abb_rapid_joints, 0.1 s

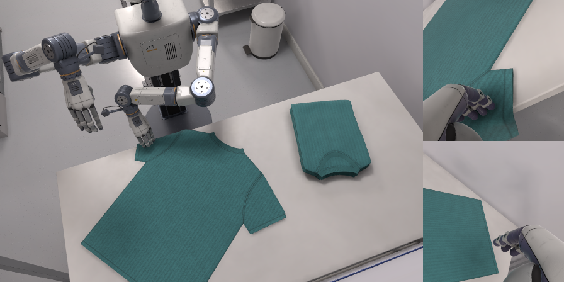R joints 140 56 -92 97 -82 98 -138, 479 -284 445, 0 0 -100, 100 0 0, 96, tips 15 -12 123, 21 106 124, 4 106 125, -13 107 122, -28 104 102. L joints 81 -18 -95 94 57 -103 120, 357 -204 23, -14 -2 -99, -98 -17 14, 86, tips 15 4 125, 21 -97 126, 4 -97 125, -12 -98 122, -28 -98 106. Torso joints 594. Base. Camera 1152 -85 1333, -45 12 -89, 32 95 -4
T_ROB_R: MoveAbsJ [140.1,55.9,-92.1,97.3,-81.5,97.8,-138.2], vmax, fine, tool0;
T_ROB_R: g_MoveTo 96.0;
T_ROB_R: Set_thumb [14.9,-12.0,123.1];
T_ROB_R: Set_index [21.1,105.6,124.2];
T_ROB_R: Set_middle [3.9,106.3,125.3];
T_ROB_R: Set_ring [-12.6,106.7,121.6];
T_ROB_R: Set_little [-28.1,104.4,102.2];
T_ROB_L: MoveAbsJ [81.4,-18.1,-95.5,93.9,56.7,-103.1,120.0], vmax, fine, tool0;
T_ROB_L: g_MoveTo 86.2;
T_ROB_L: Set_thumb [15.2,3.9,124.6];
T_ROB_L: Set_index [20.9,-97.1,125.6];
T_ROB_L: Set_middle [4.1,-97.4,125.2];
T_ROB_L: Set_ring [-12.4,-97.9,121.6];
T_ROB_L: Set_little [-28.1,-98.1,105.5];
Set_torso [594.4];
Set_base [0.0,0.0,0.0];

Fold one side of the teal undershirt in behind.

T_ROB_L: MoveAbsJ [81.4,-18.1,-95.5,93.9,56.8,-103.0,120.0], vmax, fine, tool0;
T_ROB_L: g_MoveTo 86.4;
T_ROB_L: Set_thumb [15.3,4.4,124.2];
T_ROB_L: Set_index [20.9,-97.1,124.8];
T_ROB_L: Set_middle [4.1,-97.6,125.2];
T_ROB_L: Set_ring [-12.5,-97.7,121.6];
Set_base [-0.1,0.0,0.0];
